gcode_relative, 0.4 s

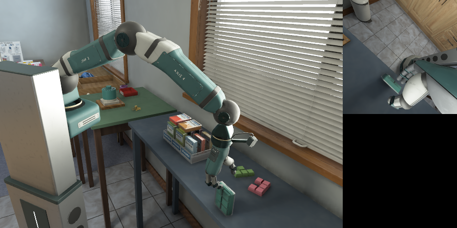R 96 -625 135, 48 -32 -82, -64 51 -57, 47, tips 15 16 124, 21 77 125, 4 78 125. Base. Camera -582 -727 643, 84 37 -39, 41 -91 2

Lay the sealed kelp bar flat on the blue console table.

G91 G1 X0.7 Y-1.4 Z-42.3 A0.0 B0.0 C0.0 S41.7
M100 (thumb) -0.1 6.4 0.0
M100 (index) 0.0 -4.2 0.0
M100 (middle) 0.0 -4.2 -0.1
